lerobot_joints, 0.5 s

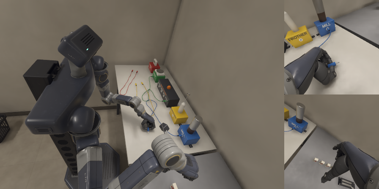R joints 73 86 -47 99 77 -99 18, 460 -373 304, 0 0 -100, 100 0 0, 72, tips 15 -12 123, 16 105 124, 6 44 74, -10 40 66, -21 39 60. L joints 43 18 -77 111 12 -71 46, 435 -5 14, -2 -42 -91, -100 6 0, 1, tips 18 -34 106, 19 -57 107, 7 -43 69, -9 -40 61, -21 -40 56. Torso joints 573. Base. Camera 211 -555 872, 17 73 -66, 98 -11 14
{"right_j1.pos": 72.6, "right_j2.pos": 85.8, "right_j3.pos": -46.9, "right_j4.pos": 98.6, "right_j5.pos": 77.4, "right_j6.pos": -98.6, "right_j7.pos": 18.4, "right_grip.pos": 75, "right_thumb_x.pos": 15.1, "right_thumb_y.pos": -12.3, "right_thumb_z.pos": 123.0, "right_index_x.pos": 15.5, "right_index_y.pos": 105.5, "right_index_z.pos": 123.8, "right_middle_x.pos": 5.9, "right_middle_y.pos": 43.6, "right_middle_z.pos": 74.2, "right_ring_x.pos": -10.1, "right_ring_y.pos": 40.1, "right_ring_z.pos": 66.1, "right_little_x.pos": -21.1, "right_little_y.pos": 38.7, "right_little_z.pos": 60.0, "left_j1.pos": 43.1, "left_j2.pos": 17.5, "left_j3.pos": -77.0, "left_j4.pos": 111.4, "left_j5.pos": 12.3, "left_j6.pos": -70.9, "left_j7.pos": 45.8, "left_grip.pos": 1, "left_thumb_x.pos": 18.1, "left_thumb_y.pos": -34.4, "left_thumb_z.pos": 105.6, "left_index_x.pos": 18.6, "left_index_y.pos": -56.9, "left_index_z.pos": 107.4, "left_middle_x.pos": 6.8, "left_middle_y.pos": -43.3, "left_middle_z.pos": 69.4, "left_ring_x.pos": -9.5, "left_ring_y.pos": -40.0, "left_ring_z.pos": 61.1, "left_little_x.pos": -20.8, "left_little_y.pos": -39.8, "left_little_z.pos": 55.7, "t1.pos": 572.6, "forward.pos": 0.0, "left.pos": 0.0, "turn_left.pos": 0.0}

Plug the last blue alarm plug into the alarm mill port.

{"right_j1.pos": 72.6, "right_j2.pos": 85.8, "right_j3.pos": -46.9, "right_j4.pos": 98.7, "right_j5.pos": 77.3, "right_j6.pos": -98.6, "right_j7.pos": 18.4, "right_grip.pos": 75, "right_thumb_x.pos": 14.9, "right_thumb_y.pos": -12.0, "right_thumb_z.pos": 123.1, "right_index_x.pos": 15.7, "right_index_y.pos": 105.6, "right_index_z.pos": 124.2, "right_middle_x.pos": 5.9, "right_middle_y.pos": 43.6, "right_middle_z.pos": 74.1, "right_ring_x.pos": -10.2, "right_ring_y.pos": 40.1, "right_ring_z.pos": 65.8, "right_little_x.pos": -20.8, "right_little_y.pos": 38.7, "right_little_z.pos": 60.0, "left_j1.pos": 40.8, "left_j2.pos": 20.6, "left_j3.pos": -69.6, "left_j4.pos": 117.8, "left_j5.pos": 6.0, "left_j6.pos": -84.8, "left_j7.pos": 61.0, "left_grip.pos": 0, "left_thumb_x.pos": 18.7, "left_thumb_y.pos": -39.1, "left_thumb_z.pos": 103.2, "left_index_x.pos": 19.6, "left_index_y.pos": -51.5, "left_index_z.pos": 104.8, "left_middle_x.pos": 6.8, "left_middle_y.pos": -43.3, "left_middle_z.pos": 64.1, "left_ring_x.pos": -9.9, "left_ring_y.pos": -41.1, "left_ring_z.pos": 56.9, "left_little_x.pos": -20.8, "left_little_y.pos": -40.0, "left_little_z.pos": 52.9, "t1.pos": 572.7, "forward.pos": 0.2, "left.pos": 0.0, "turn_left.pos": 0.0}
